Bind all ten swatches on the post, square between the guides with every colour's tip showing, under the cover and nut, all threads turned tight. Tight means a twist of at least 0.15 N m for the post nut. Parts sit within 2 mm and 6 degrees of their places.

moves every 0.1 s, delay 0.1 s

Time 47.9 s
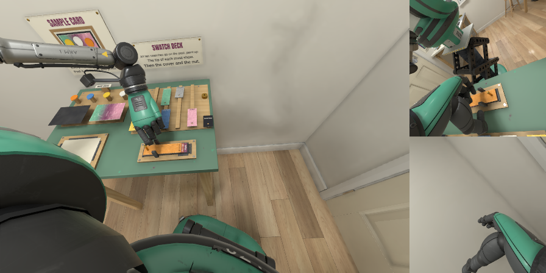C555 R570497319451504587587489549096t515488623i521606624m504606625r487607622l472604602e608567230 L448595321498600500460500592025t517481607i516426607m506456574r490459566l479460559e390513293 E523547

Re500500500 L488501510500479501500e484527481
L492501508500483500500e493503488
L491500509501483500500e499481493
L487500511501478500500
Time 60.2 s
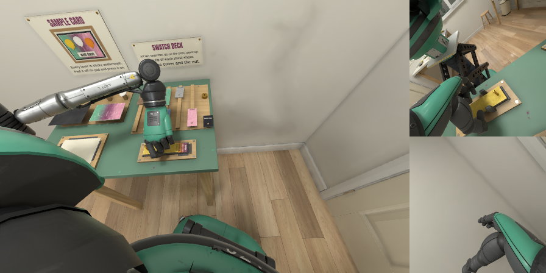C555 R570497319452504587587489549096t515488623i521606624m504606625r487607622l472604602e608567230 L457600313498600500494500600024t517480607i516426608m506456574r490460566l479461558e392550293 E523547

L497485530500486500500
L496492543500478500500
L495498550500471499500
L494500551500466499500
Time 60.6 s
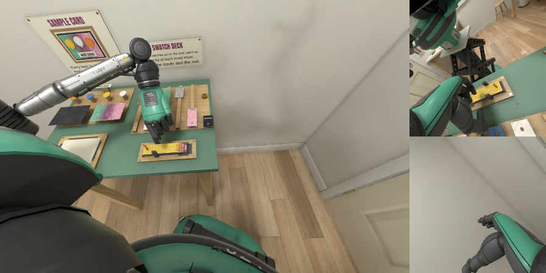C555 R570497319452504587587489549096t515488623i521606624m504606625r487607622l472604602e608567230 L455595326498600499472500596024t517480607i516426608m506456574r490460566l478460559e393550295 E523547

L494501549501464499500
L495502547501464500500
L496502546502464500500
L496501546502464500500
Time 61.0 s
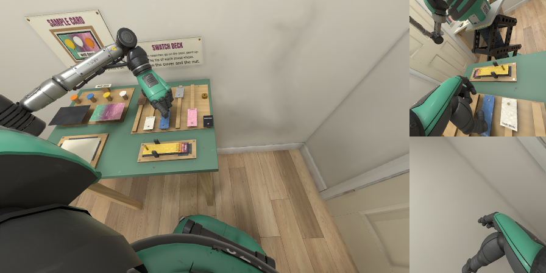C555 R570497319452504587587489549096t515488623i521606624m504606625r487607622l472604602e608567230 L453596348499600499425500566024t517480607i516426608m506456574r490460566l478460559e396551298 E523547

L495501546501464499500
L494502548501464499500
L494504551502465499500
L495507551502467500500
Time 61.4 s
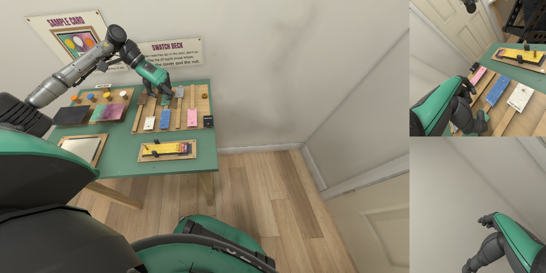C555 R570497319452504587587489549096t515488623i521606624m504606625r487607622l472604602e608567230 L451596364500600498404500528024t517480607i516426608m506456574r490460566l478460559e397551299 E523547

L496512544501474500500
L497518535501482500500
L498519521502491500500
L499516509
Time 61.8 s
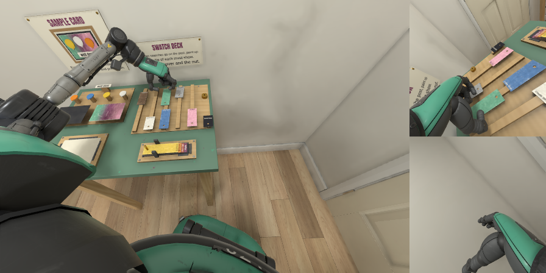C555 R570497319452504587587489549096t515488623i521606624m504606625r487607622l472604602e608567230 L449603381501600499400501495024t517480607i516426608m506456574r490460566l478460559e404554304 E523547

L499509501501499501500
L500504500
hold
hold
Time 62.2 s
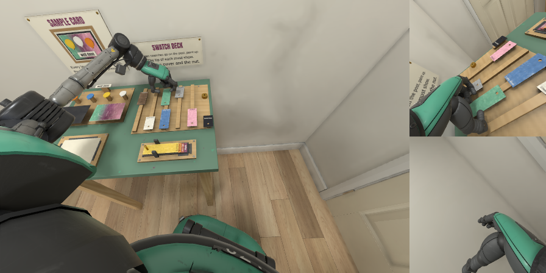C555 R570497319452504587587489549096t515488623i521606624m504606625r487607622l472604602e608567230 L449605382500600500400500494024t517480607i516426608m506456574r490460566l478460559e405555304 E523547

L500503500
L500508499
L501510499
L501508499
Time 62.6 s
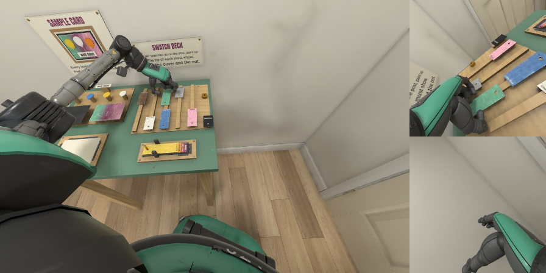C555 R570497319452504587587489549096t515488623i521606624m504606625r487607622l472604602e608567230 L449607382500600500400500494024t517480607i516426608m506456574r490460566l478460559e405556304 E523547

L500506500
L500504500t500496500i500503500
Lt501494500i501505500
Li501505500
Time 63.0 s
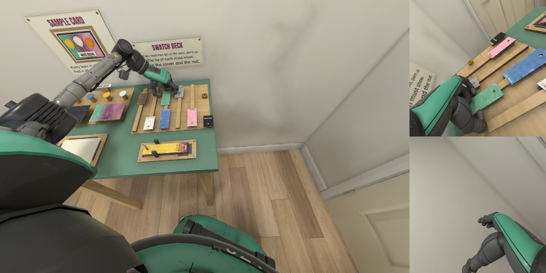C555 R570497319452504587587489549096t515488623i521606624m504606625r487607622l472604602e608567230 L449609382500600500400500494021t517478607i517428608m506456574r490460566l478460559e405556304 E523547

Li501505500
Lt499501499i500502499
Lt499498498i500504498m500500497r500500497l501500498
hold
L500498500t501495499i501504499m500500497r500500497l501500497
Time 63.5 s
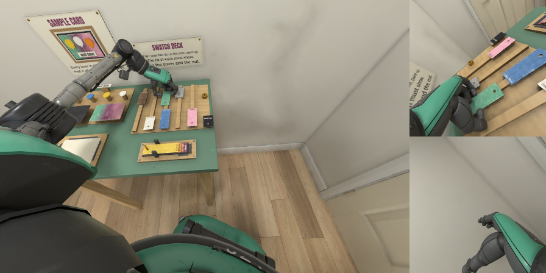C555 R570497319452504587587489549096t515488623i521606624m504606625r487607622l472604602e608567230 L449609382500600500400500494019t517477607i517431608m506456574r490460566l478461559e405556304 E523547

L500494500m500500497r500500497
L500485499500501500500m500500497l500500498
L500475497500502500500m500500497r500500497l500500498
L502469489500508500500t500496498m500500497r500500497l500499498
